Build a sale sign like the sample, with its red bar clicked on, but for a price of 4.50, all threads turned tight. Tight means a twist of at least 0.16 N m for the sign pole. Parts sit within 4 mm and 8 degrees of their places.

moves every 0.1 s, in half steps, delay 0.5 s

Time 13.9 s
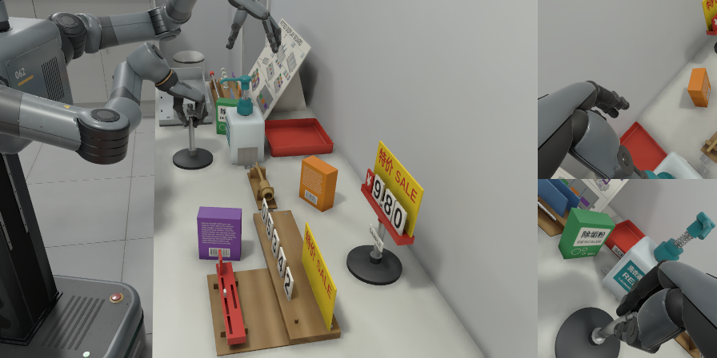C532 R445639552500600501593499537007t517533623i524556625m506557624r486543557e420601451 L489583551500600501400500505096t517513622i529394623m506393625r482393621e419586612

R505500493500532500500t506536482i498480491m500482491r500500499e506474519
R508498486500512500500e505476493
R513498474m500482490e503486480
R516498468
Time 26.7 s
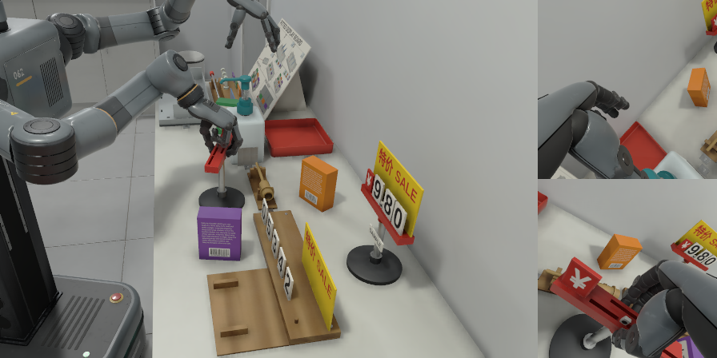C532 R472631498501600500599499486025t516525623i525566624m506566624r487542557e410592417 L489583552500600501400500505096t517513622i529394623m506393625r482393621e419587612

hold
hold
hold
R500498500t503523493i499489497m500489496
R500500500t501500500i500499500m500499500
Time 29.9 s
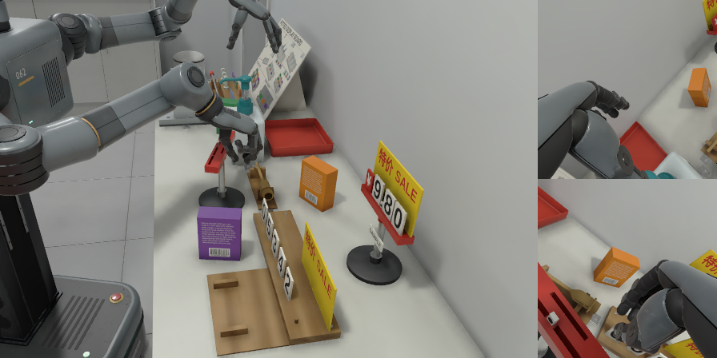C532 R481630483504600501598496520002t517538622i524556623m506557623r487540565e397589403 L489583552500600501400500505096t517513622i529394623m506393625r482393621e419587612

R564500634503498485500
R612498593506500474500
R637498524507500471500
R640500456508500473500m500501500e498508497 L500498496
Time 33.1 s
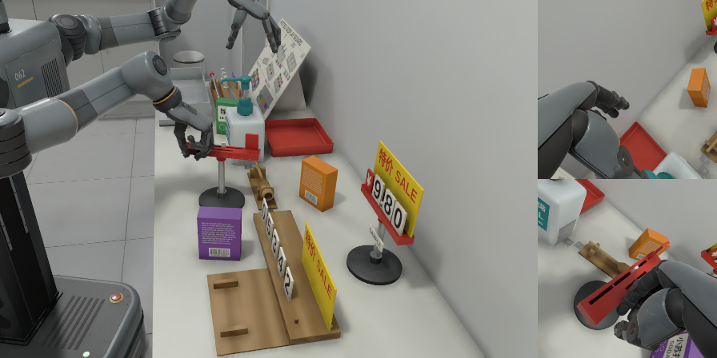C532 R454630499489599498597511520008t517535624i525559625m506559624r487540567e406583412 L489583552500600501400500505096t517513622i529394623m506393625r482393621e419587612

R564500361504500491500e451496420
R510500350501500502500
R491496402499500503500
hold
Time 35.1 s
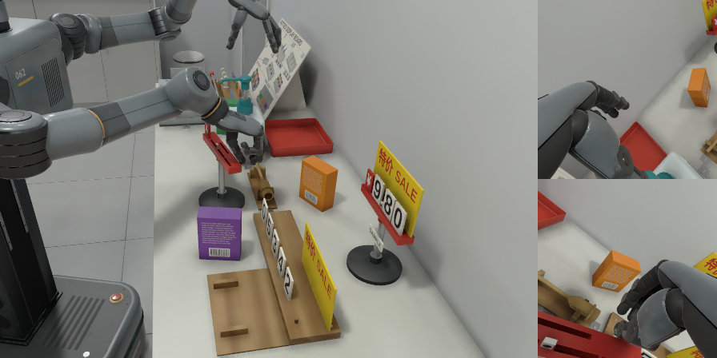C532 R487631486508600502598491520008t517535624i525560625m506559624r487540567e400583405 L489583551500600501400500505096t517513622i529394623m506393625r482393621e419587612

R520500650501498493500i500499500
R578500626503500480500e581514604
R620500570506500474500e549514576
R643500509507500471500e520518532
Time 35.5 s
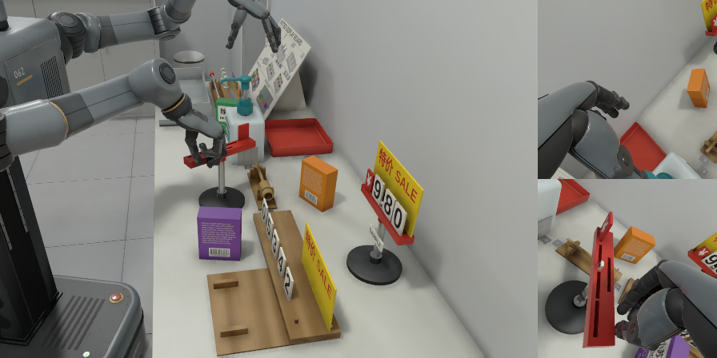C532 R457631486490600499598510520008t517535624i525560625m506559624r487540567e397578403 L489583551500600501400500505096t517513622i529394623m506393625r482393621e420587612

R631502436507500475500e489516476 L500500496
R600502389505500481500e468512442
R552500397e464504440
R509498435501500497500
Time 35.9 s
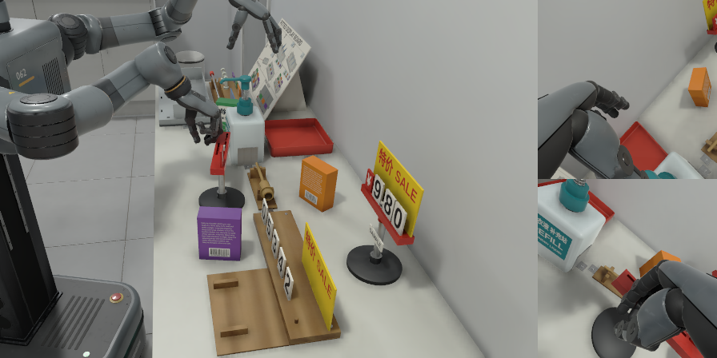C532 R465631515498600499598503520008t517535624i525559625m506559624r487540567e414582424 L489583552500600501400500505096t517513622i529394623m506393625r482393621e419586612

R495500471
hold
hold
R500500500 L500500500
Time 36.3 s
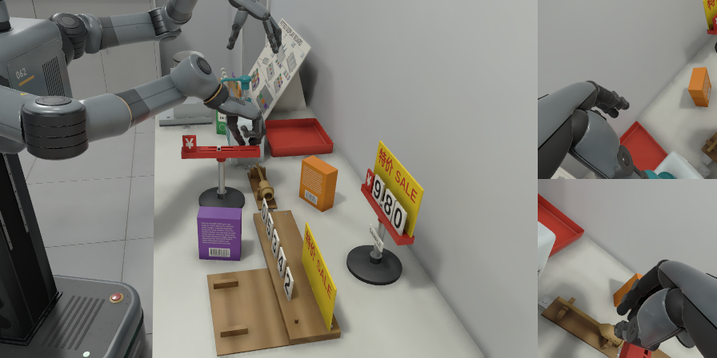C532 R491631501513599503597487520008t517535624i525559625m506559624r487540567e410584417 L490583551500600501400500505096t517513622i529394623m506393625r482393621e419586612

hold
hold
R501498502
R502500503
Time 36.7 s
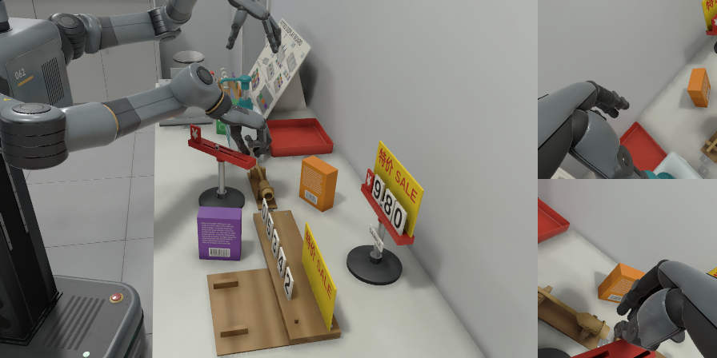C532 R491631496513599503597487520008t517535624i525559625m506559624r487540567e408584414 L489583552500600501400500505096t517513622i529394623m506393625r482393621e419587612

R501500502
R499500498
L499500498
hold
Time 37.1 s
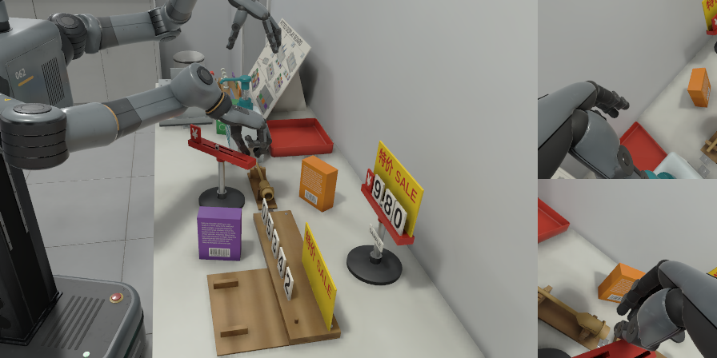C532 R490631496513599503597487520008t517535624i525559625m506559624r487540567e408584414 L489583552500600501400500505096t517513622i529394623m506393625r482393621e419587612

R499492507t500495500i501505500m500505500
R501480518t500489500i501511500m500511500
R497468520500496500500t500484500i501516500m500515500
R490458510498492501500t500483500i502516500m500516500
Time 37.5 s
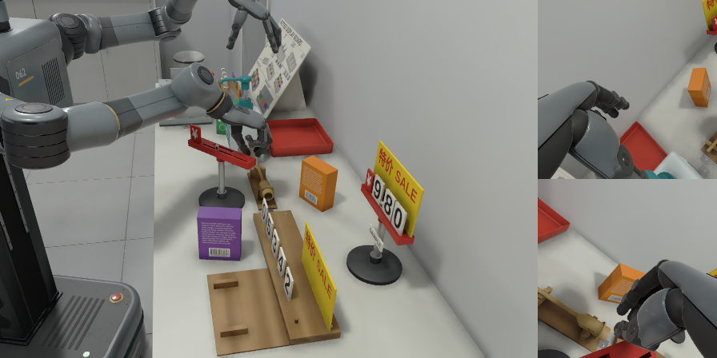C532 R491631496513599503597487520008t517535624i525559625m506559624r487540567e408584414 L489583552500600501400500505096t517513622i529394623m506393625r482393621e419587612

R479460500497482504500
R469468497497470506500
R457482497495458507500
R450490496496452509500e473474472
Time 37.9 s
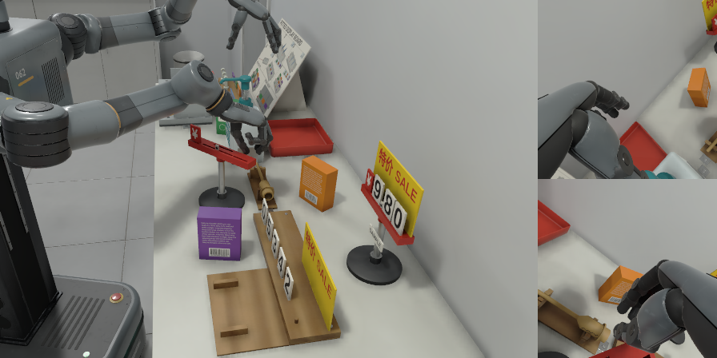C532 R491628498513599503597487520021t517528624i525566625m506566624r487540567e409582416 L489583551500600501400500505096t517513622i529394623m506393625r482393621e419587612

R450498496496452509500e475478475
R455504498496454509500e485492485
R463510500495462507500e489498488
R475510500497474506500
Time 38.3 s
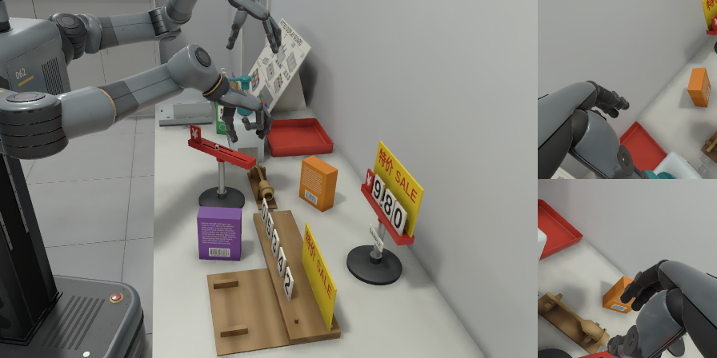C532 R485621499509600503592490537048t517514624i526579625m506579624r487540567e405578412 L489583551500600501400500505096t517513622i529394623m506393625r482393621e419587612

R487508501497486504500 L501500502
R496504500
hold
R499500498 L499500498
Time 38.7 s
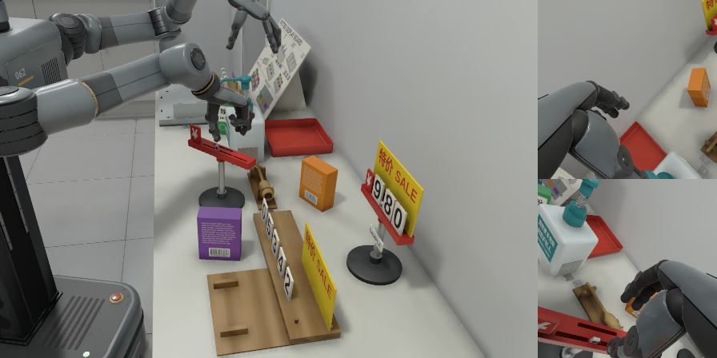C532 R475621498502600501574497567049t517514624i526579625m506580624r487540567e401575408 L489583551500600501400500505096t517513622i529394623m506393625r482393621e419587612

hold
R499510498500492500500t500507500i500495500m500495500
R501530497500480500500
R501542497501480502500t500507500i499495500m500495500
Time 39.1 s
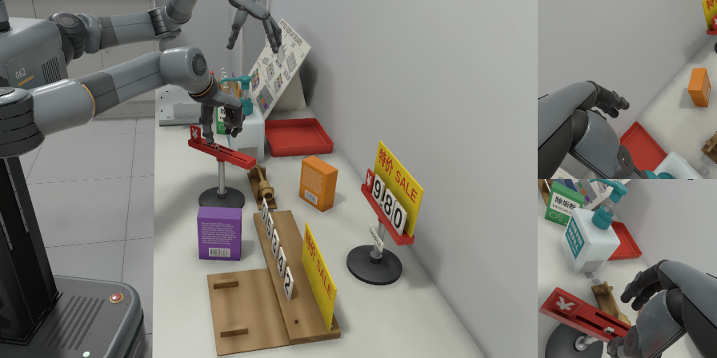C532 R472622498500600500568500574049t517514624i526579625m506580624r487540567e401575408 L489583552500600501400500505096t517513622i529394623m506393625r482393621e419586612

R501540497501488502500t500505500i499494500m500495500
R501528497t500504500i499494500m500495500
R499516498t500504500i499494500m500495500
R497508499t500504500i500499500m500495500 L498498501
R497506499t500505500m500501500
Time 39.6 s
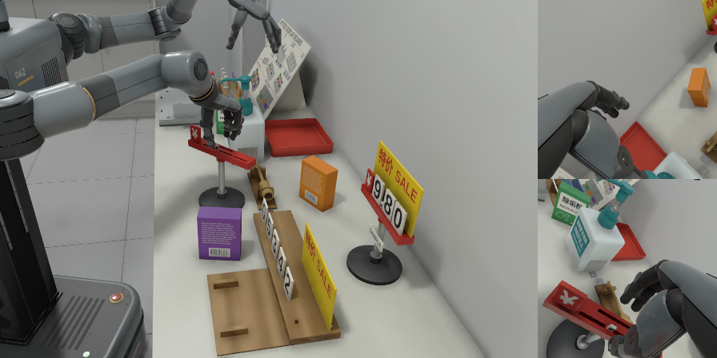C532 R472626497500600500561500580039t517519624i526575625m506575624r487540567e402578407 L489583551500600501400500505096t517513622i529394623m506393625r482393621e419587612

Rt501508498i499494499m500497499r500500499
R499504498t503524492i499485496m500489496r500500497
Rt505537484i498477493m500480492
Rt505540481i498475491m500478491r500500497
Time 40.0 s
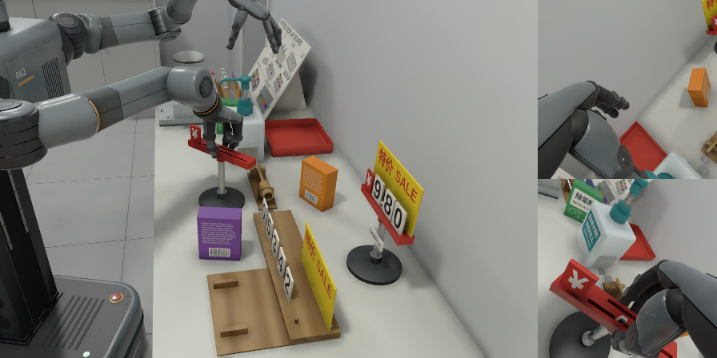C532 R472631497500600501558499582030t517524624i526570625m506571625r487540567e402580407 L489583551500600501400500505096t517513622i529394623m506393625r482393621e419586612

Rt505540481i498475491r500500497
R499504498500504500500i498475491r500500497
R499508498500510500500t506540481r500500497
R499512498498518501500r500500497
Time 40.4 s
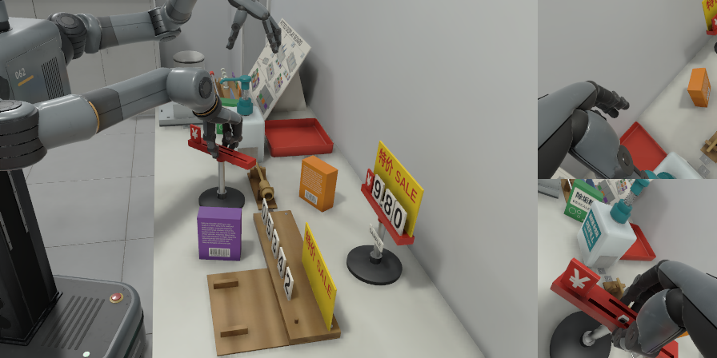C532 R472632497500600501558500582026t517527623i526569625m506569624r487540564e402580407 L489583551500600501400500505096t517513622i529394623m506393625r482393621e419586612

R499514498498526501500
R501514497498532501500m500478491r500501497
R501514497501536502500
R501516497501536502500
R501516497499536503500t509541481r500501499
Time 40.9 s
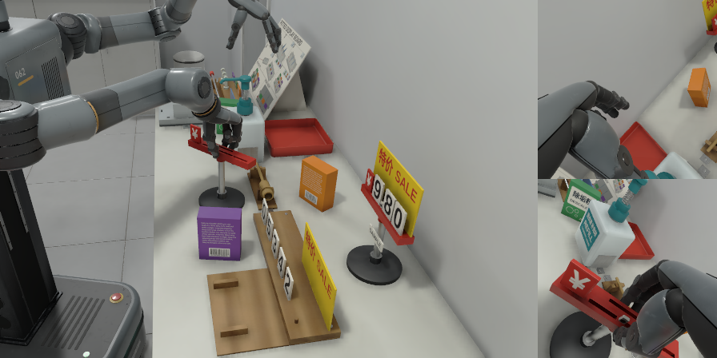C532 R472632497500600501562499578025t516528623i526569625m506570624r487540561e401580407 L489583551500600501400500505096t517513622i529394623m506393625r482393621e419586612

R501516497499534503500
R500516496498532501500
R500518496498528501500
R502518495501528502500
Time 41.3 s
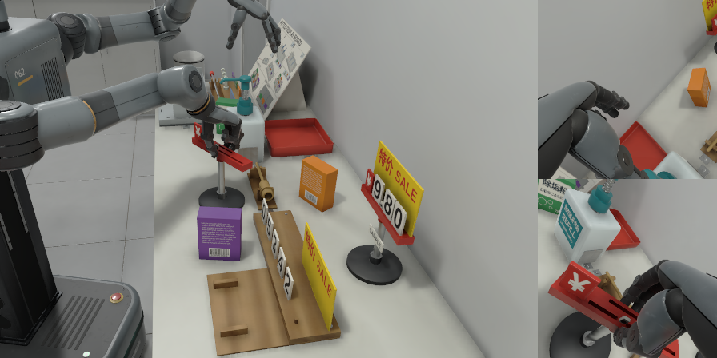C532 R472632498501600501579499562025t514527623i525568625m506570624r487541558e401581407 L489583552500600501400500505096t517513622i529394623m506393625r482393621e419586612

R502516495501524502500t512541480r500501499
R502516495499518503500
R502518495499514503500
R500518496499512503500
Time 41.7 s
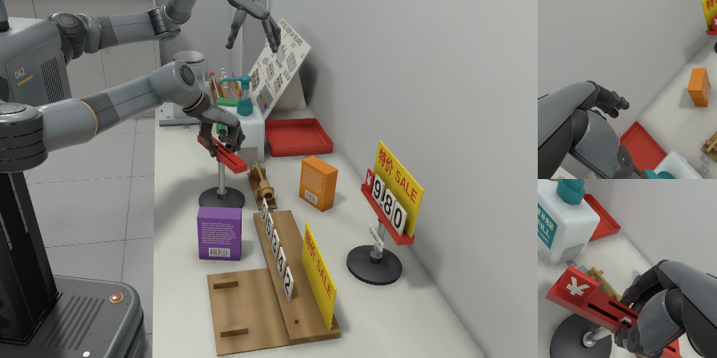C532 R472632498501600500591499542025t513527623i525567624m506570624r487542557e403582408 L489583552500600501400500505096t517513622i529394623m506393625r482393621e419586612

R500516496499512503500
R503502498500496500500
hold
Rt513542480i498478492
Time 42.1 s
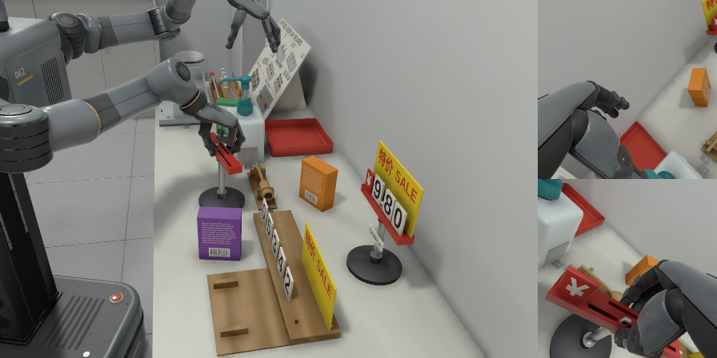C532 R472632498501600500596499530025t513527623i525567624m506570624r486543556e404583409 L489583552500600501400500505096t517513622i529394623m506393625r482393621e419586612

hold
hold
R500500500500500500500
hold
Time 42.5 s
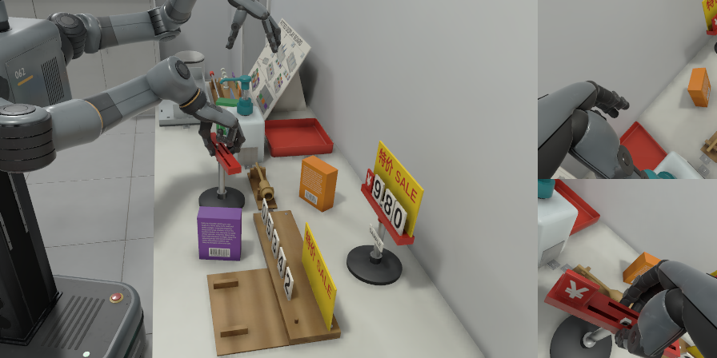C532 R472632498501600500595499530025t513526623i525567624m506569624r486543556e404582409 L489583552500600501400500505096t517513622i529394623m506393625r482393621e419587612

hold
hold
R500500500500500500500
Rt513542480
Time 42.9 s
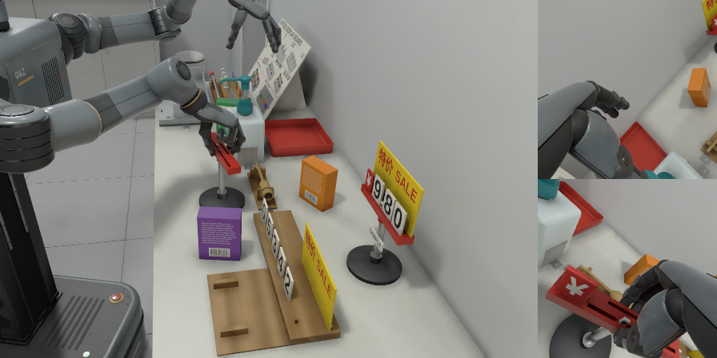C532 R472632498501600500595499530025t514526623i525567624m506569624r486543556e404582409 L489583551500600501400500505096t517513622i529394623m506393625r482393621e419586612

hold
hold
R500502500500498500500t508532488i499484495m500485494
R501502502502496499500t501510498i500495499m500496499
Rt498500500i500501500m500501500
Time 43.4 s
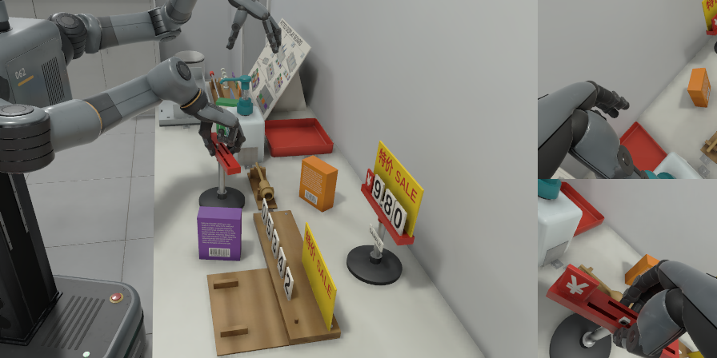C532 R472632498501600500595499532025t515526623i525567625m506569624r486543556e404582409 L489583551500600501400500505096t517513622i529394623m506393625r482393621e419586612

Rt498499500i500501500m500502500
R501500502t499499500i500501500m500503500
R500494500t499499500i500502500m500503500
R500480500t500494499i501506500m500506500r500499502
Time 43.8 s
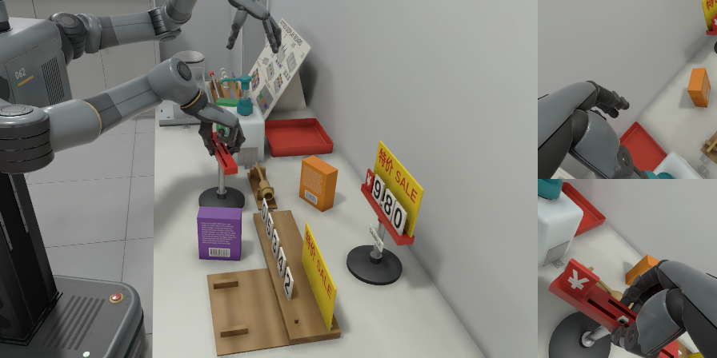C532 R472632498501600501594499534026t518525623i525568625m506568624r486543556e403582409 L489583551500600501400500505096t517513622i529394623m506393625r482393621e419586612

R500466500t500492499i501507499m500506500r500498506
R500462500t501495500i500504500m500503500r500498508
R500466500t501499500r500498506
R500478500r500499505
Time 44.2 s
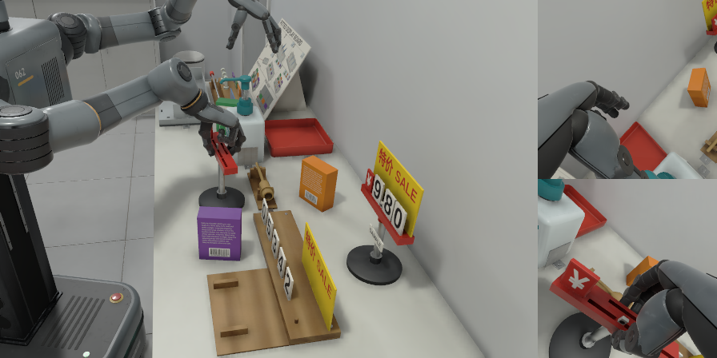C532 R472632498501600501594499533031t516523624i526570625m506571624r486543556e403582409 L489583551500600501400500505096t517513622i529394623m506393625r482393621e419586612

Rr500500503
hold
hold
hold
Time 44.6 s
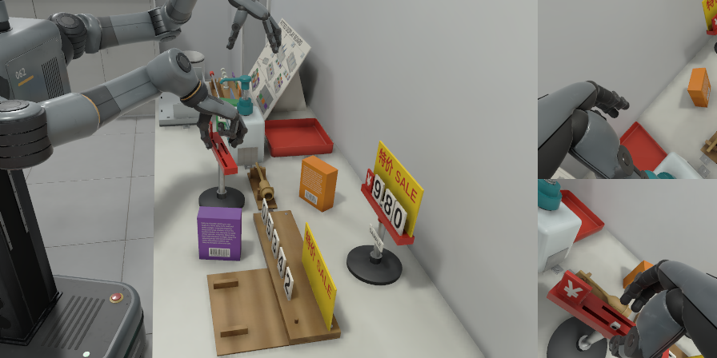C532 R472625498501600501594499533043t516516623i526576625m506576624r487541562e403579409 L489583551500600501400500505096t517513622i529394623m506393625r482393621e419586612

hold
R499502498
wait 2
R500500500
hold
R503498496t500502501i500497500m500498501
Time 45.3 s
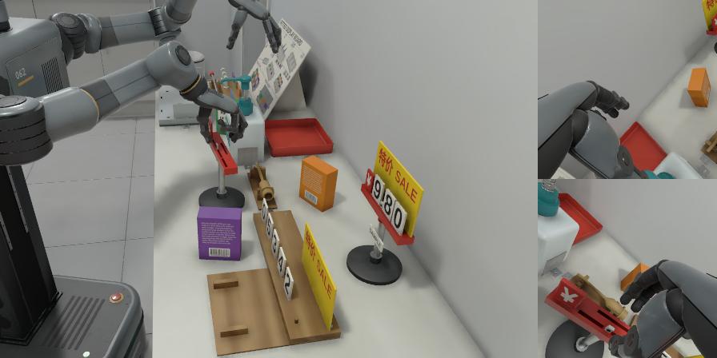C532 R472623498501600501594499533042t517518623i526576625m506576624r487540566e403579409 L489583551500600501400500505096t517513622i529394623m506393625r482393621e419586612

R514488472t500508501i499491500m500492501
R530480442501502497500t500511500i499489500m500488500
R544490416502504495500t500506499i500496499m500497499
R554508396502506492500t502520494i499490497m500491496r500500498e459498463
R558522387502506492500t500502500i500498500m500497500r500500501
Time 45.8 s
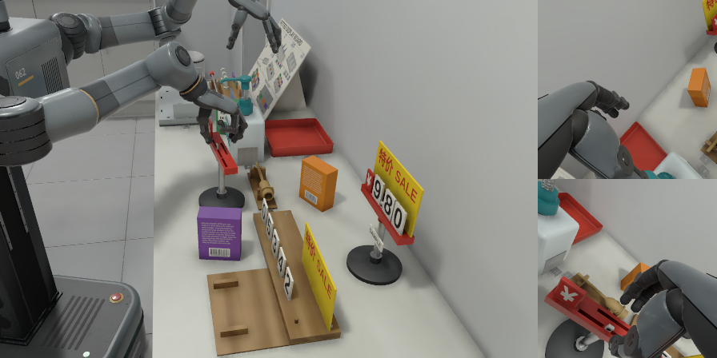C532 R472623497501600501594499533041t517518623i526575625m506576624r487540566e403579409 L489583551500600501400500505096t517513622i529394623m506393625r482393621e419586612

R558530387502508492500t501508498i500495499m500494499r500500499
R557534390501508490500t502517494i499489497m500489497r500500498
R557538393501508490500t500497501i500501500m500500501r500500501
R555542394501508490500t500506498i500497499m500496499r500500499
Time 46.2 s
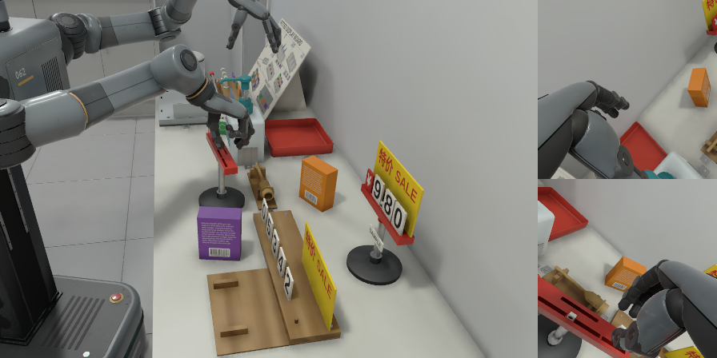C532 R481622480505600502595495531021t517529622i525566624m506567624r487540566e396578402 L489583551500600501400500505096t517513622i529394623m506393625r482393621e419587612

R555546394501506490500t498486505i501507503m500507503r500500502
R553554399502506492500t499491503e501520497
R548560409501506493500e507522505
R533560436500504496500i500502500e508524507
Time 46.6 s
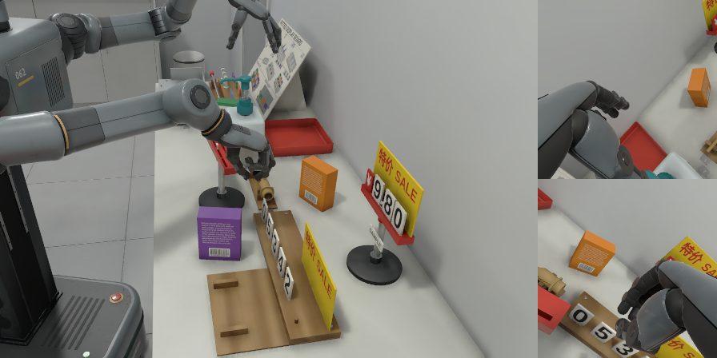C532 R494629456511599503596489525000t519543619i524557622m506557622r487540565e390582398 L489583551500600501400500505096t517513622i529394623m506393625r482393621e419587612

R518554467500502496500
R506532490501502497500
R501512497
hold
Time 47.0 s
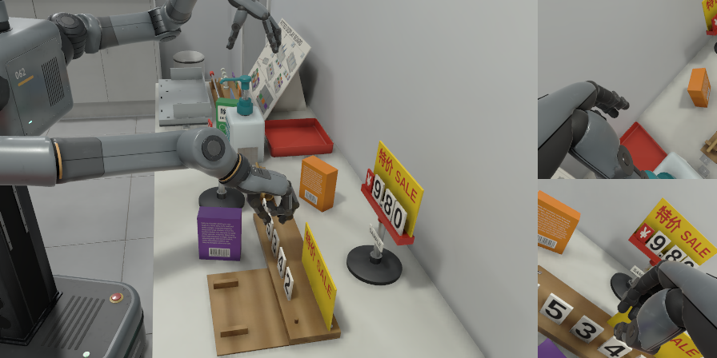C532 R506641434517598504596483521016t517531624i525563625m506563625r487540566e390586397 L489583551500600501400500505096t517513622i529394623m506393625r482393621e419586612

hold
R499516503t500504500i500497500m500497500
R499532503t500506500i500495500m500495500
R499532503t500506500m500495500
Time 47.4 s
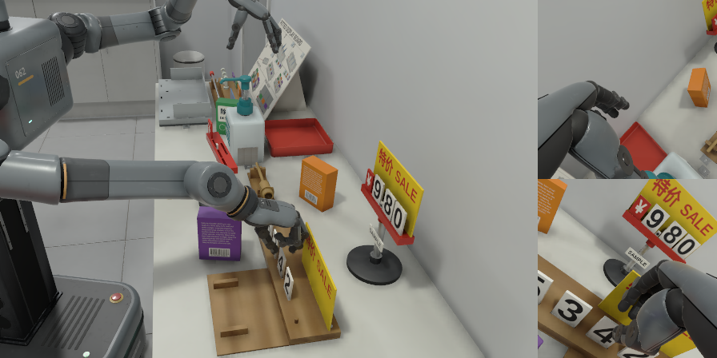C532 R509648429519598504596481519018t517530624i525564625m506564625r487540567e391590398 L489583551500600501400500505096t517513622i529394623m506393625r482393621e419586612

R500522500t500506500i500495500m500494500
R500512500t500505500i500495500m500494500
Rt500505500i500495500m500494500
Rt500501500i499495500m500497500
Rt500504498i500498499m500497498
